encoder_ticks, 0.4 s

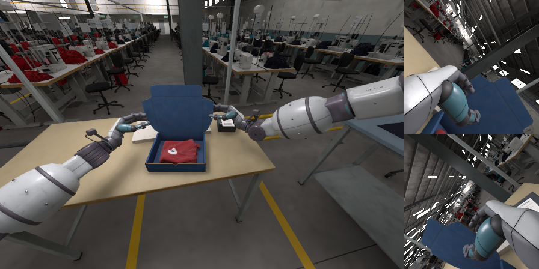R joints -44 130 35 99 100 42 87, 831 -198 210, 26 97 -1, 97 -26 1, 50, tips 21 23 153, 30 94 155, 6 93 154. L joints 65 53 -48 104 4 -6 148, 826 150 209, 32 -95 0, -95 -32 0, 50, tips 21 -23 153, 30 -93 154, 6 -93 154. Torso joints 432. Base. Camera 221 -17 577, 76 -15 -63, -20 -98 0
1542,3523,2441,3174,3188,2531,3036,50,21,23,153,30,94,155,6,93,154,2791,2648,1500,3230,2090,1981,3728,50,21,-23,153,30,-93,154,6,-93,154,432,0,0,2048

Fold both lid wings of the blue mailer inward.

1537,3521,2453,3193,3278,2533,2954,50,21,22,153,30,93,155,6,93,155,2961,2715,1308,3098,2138,2213,3783,49,21,-23,153,30,-93,154,6,-93,154,432,0,0,2048
